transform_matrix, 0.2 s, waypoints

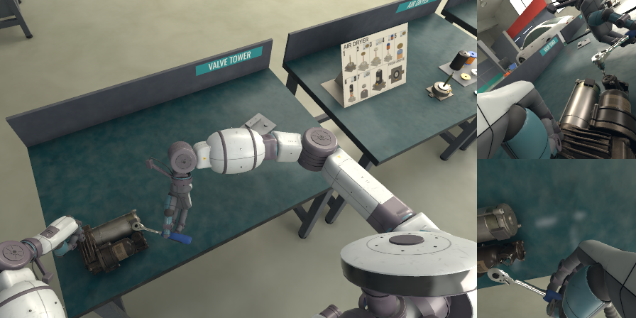R 651 293 133, -63 70 -33, 10 -35 -93, 12, tips 21 40 153, 34 71 154, 9 75 154. L 812 538 97, 12 -16 -98, -55 81 -20, 0, tips 30 -55 100, 25 -63 154, 8 -54 93. Base. Camera 209 401 1134, 45 -37 -81, -58 -81 5
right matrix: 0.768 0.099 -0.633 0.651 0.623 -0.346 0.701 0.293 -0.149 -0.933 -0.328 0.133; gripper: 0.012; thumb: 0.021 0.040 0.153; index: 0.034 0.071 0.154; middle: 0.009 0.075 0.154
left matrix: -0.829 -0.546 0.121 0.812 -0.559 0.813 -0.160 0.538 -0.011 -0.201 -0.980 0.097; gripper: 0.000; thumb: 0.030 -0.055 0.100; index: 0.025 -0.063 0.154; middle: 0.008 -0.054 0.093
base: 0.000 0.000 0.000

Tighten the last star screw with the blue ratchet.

right matrix: 0.925 -0.007 -0.380 0.631 0.352 -0.356 0.865 0.320 -0.142 -0.934 -0.327 0.131; gripper: 0.000; thumb: 0.037 0.088 0.128; index: 0.031 0.056 0.148; middle: 0.007 0.047 0.137
left matrix: -0.831 -0.547 0.104 0.813 -0.557 0.818 -0.145 0.540 -0.006 -0.179 -0.984 0.075; thumb: 0.030 -0.054 0.100; index: 0.024 -0.068 0.156
